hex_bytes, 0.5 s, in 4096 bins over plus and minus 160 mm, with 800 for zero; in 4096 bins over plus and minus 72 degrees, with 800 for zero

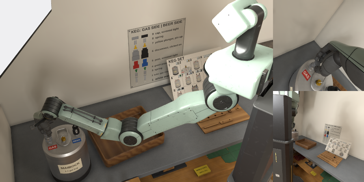R -459 1036 957, 0 100 -1, -65 0 76, 19, tips 16 36 148, 31 73 150, 9 75 149, -13 51 68. Base. Camera 2115, -2 64 77, 100 3 0

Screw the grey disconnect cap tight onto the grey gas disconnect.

7FE7FC801803802AEFF7882E8517E17FA7E27F37F87E97FC7F38117F8800800800
